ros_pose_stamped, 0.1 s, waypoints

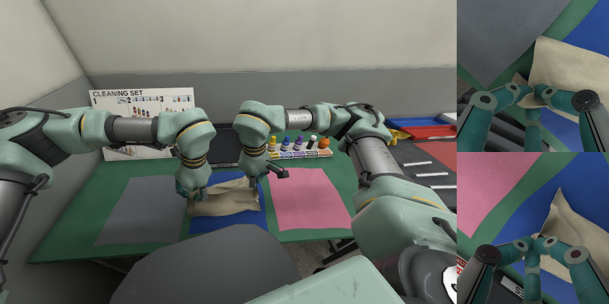R 368 -199 88, -1 -14 -99, 4 99 -14, 0, tips 0 -6 147, 4 5 146, -5 2 147. L 376 0 90, 1 14 -99, 85 -52 -7, 1, tips 0 9 145, 6 -4 144, -8 -4 144. Base. Head -17 43. Camera 105 -26 506, 70 -22 -68, -30 -96 0
right_pose: {position: {x: 0.3676, y: -0.1990, z: 0.0883}, orientation: {x: -0.020, y: -0.997, z: 0.068, w: 0.002}}
right_gripper: {position: 0.0000}
right_thumb: {thumb_x: 0.0000, thumb_y: -0.0060, thumb_z: 0.1468}
right_index: {index_x: 0.0042, index_y: 0.0047, index_z: 0.1461}
right_middle: {middle_x: -0.0052, middle_y: 0.0022, middle_z: 0.1469}
left_pose: {position: {x: 0.3755, y: 0.0003, z: 0.0898}, orientation: {x: -0.871, y: -0.486, z: -0.039, w: 0.060}}
left_gripper: {position: 0.0014}
left_thumb: {thumb_x: 0.0000, thumb_y: 0.0094, thumb_z: 0.1450}
left_index: {index_x: 0.0062, index_y: -0.0043, index_z: 0.1440}
left_middle: {middle_x: -0.0081, middle_y: -0.0042, middle_z: 0.1436}
base: {forward: 0.0000, left: 0.0000, turn_left: 0.000}
head: {pan: -0.300, tilt: 0.750}

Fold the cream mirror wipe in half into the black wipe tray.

right_pose: {position: {x: 0.3682, y: -0.1995, z: 0.1022}, orientation: {x: -0.027, y: -0.997, z: 0.068, w: 0.003}}
right_gripper: {position: 0.0382}
right_thumb: {thumb_x: 0.0000, thumb_y: 0.0211, thumb_z: 0.1280}
right_index: {index_x: -0.0258, index_y: -0.0145, index_z: 0.1178}
right_middle: {middle_x: 0.0265, middle_y: -0.0156, middle_z: 0.1178}
left_pose: {position: {x: 0.3800, y: -0.0009, z: 0.1032}, orientation: {x: -0.876, y: -0.476, z: -0.040, w: 0.060}}
left_gripper: {position: 0.0000}
left_thumb: {thumb_x: 0.0000, thumb_y: 0.0007, thumb_z: 0.1404}
left_index: {index_x: -0.0034, index_y: 0.0017, index_z: 0.1372}
left_middle: {middle_x: 0.0005, middle_y: 0.0007, middle_z: 0.1381}
base: {forward: 0.0003, left: 0.0007, turn_left: 0.000}
head: {pan: -0.302, tilt: 0.750}
